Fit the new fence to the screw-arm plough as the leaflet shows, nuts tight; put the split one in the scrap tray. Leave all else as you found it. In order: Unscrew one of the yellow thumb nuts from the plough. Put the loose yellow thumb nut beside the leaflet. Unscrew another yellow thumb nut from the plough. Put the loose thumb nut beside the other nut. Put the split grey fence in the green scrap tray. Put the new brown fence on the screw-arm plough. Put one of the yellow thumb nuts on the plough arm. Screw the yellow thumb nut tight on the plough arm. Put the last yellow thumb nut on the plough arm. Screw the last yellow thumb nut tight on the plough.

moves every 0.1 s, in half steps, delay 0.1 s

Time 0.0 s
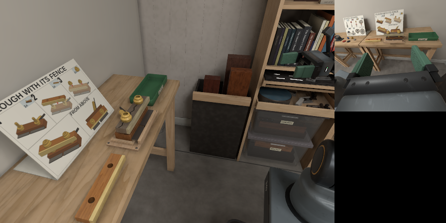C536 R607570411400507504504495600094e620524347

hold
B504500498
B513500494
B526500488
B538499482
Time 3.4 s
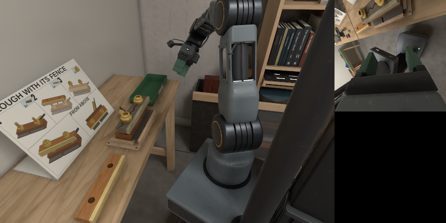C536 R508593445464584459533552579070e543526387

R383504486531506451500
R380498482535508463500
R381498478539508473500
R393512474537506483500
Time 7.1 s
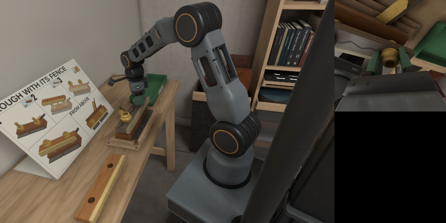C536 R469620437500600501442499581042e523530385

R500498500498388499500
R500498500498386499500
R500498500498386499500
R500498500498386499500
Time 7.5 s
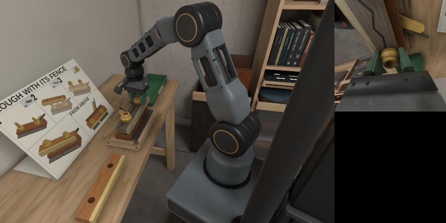C536 R469620437499600500401499511042e523530385

R500498500498388499500
R500498500498388499500
R500498500500388500500
R500498500500386500500
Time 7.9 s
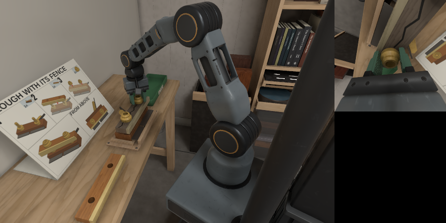C536 R469620437499600500418499442042e523530385

R500498500500386500500
R500498500500388500500
R500498500500388500500
R500498500500388500500
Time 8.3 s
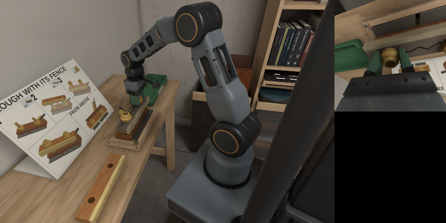C536 R469620437499600500488500401042e523530385

R500498500500386500500
R500498500500386500500
R500498500500388500500
R500498500500388500500
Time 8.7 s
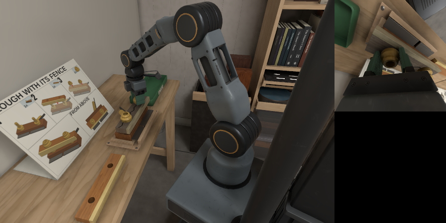C536 R469619437499600500566500425042e523530385

R500498500500386500500
R501498498500386500500
R501498498500388500500
R501498498500388500500
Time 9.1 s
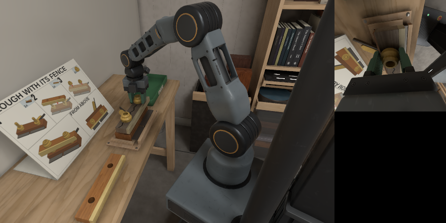C536 R469619437500600500600500499042e523530385

R501498498500386500500
R501498498500412500500
R501498498500456500500
hold
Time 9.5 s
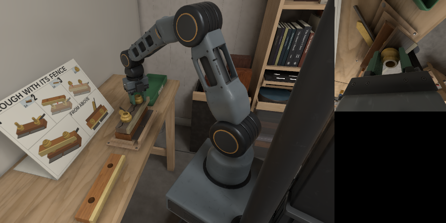C536 R469619437500600500582500557042e523530385

hold
R500498500500506500510
R500498500500516500500
R500498500500556500500
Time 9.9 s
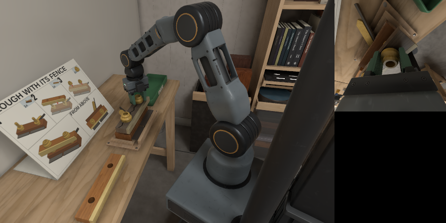C536 R469619437500600500585500553042e523530385

R500498500500598500500
R500498500500618500500
R500500500500620500500
R500500500500620500500
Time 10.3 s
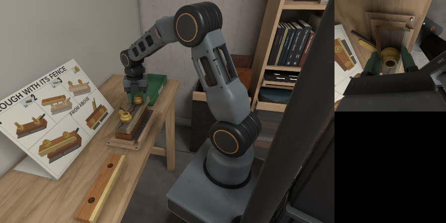C536 R469619437500600500597500477052e523530385

R500500500500622500500
R500500500500620500500
R500500500500620500500
R500500500501620498500
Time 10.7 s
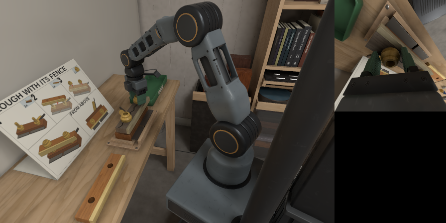C536 R469619437499600500542500409052e523530385

R501500498501620498500
R500500500500622500500
R500500500500622500500
R500500500500620500500
